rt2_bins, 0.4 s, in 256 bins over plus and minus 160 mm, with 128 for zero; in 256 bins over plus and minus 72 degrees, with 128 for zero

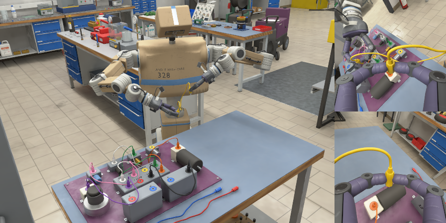R 519 -31 262, 20 87 -45, 97 -12 20, 6, tips 0 -13 130, 0 10 130. L 383 40 317, 16 -83 -54, -89 11 -44, 7, tips 0 13 130, 0 -11 130. Base. Camera 1787 -179 906, -90 7 -44, 9 99 -4

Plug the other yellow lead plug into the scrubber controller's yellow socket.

0 127 130 128 128 128 128 255 128 128 128 128 128 128 127 130 128 128 128 128 255 128 128 128 128 128 128 139 106 132
